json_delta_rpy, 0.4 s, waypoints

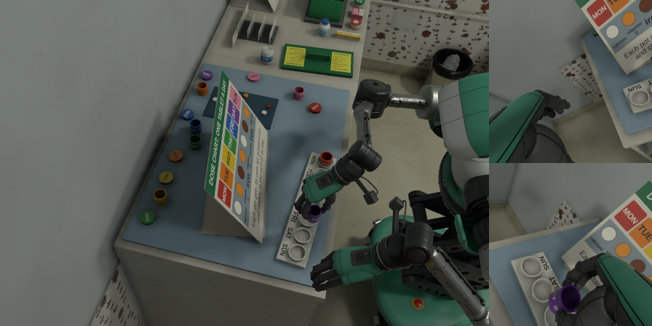R 573 159 117, -1 -1 -100, 96 28 -1, 31, tips 16 24 124, 25 70 125, 6 70 125, -10 43 56, -22 42 51. L 533 380 212, 0 0 -100, -100 0 0, 96, tips 15 12 123, 21 -106 124, 4 -106 125, -13 -107 122, -28 -104 102. Base. Camera 750 816 1172, 1 -61 -79, -100 -6 2

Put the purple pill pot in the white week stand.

{"right": {"position": {"x": 19.7, "y": 28.7, "z": -24.1}, "rotation": {"roll": 0.3, "pitch": -0.3, "yaw": -5.8}, "grip": 0.17, "thumb": {"thumb_x": 0.0, "thumb_y": 10.0, "thumb_z": -2.0}, "index": {"index_x": -1.8, "index_y": -6.4, "index_z": -0.8}, "middle": {"middle_x": 0.0, "middle_y": -3.0, "middle_z": 0.0}, "ring": {"ring_x": -0.1, "ring_y": 0.2, "ring_z": -0.2}, "little": {"little_x": 0.3, "little_y": 0.0, "little_z": 0.0}}, "left": {"position": {"x": -0.5, "y": -1.0, "z": 0.1}}}
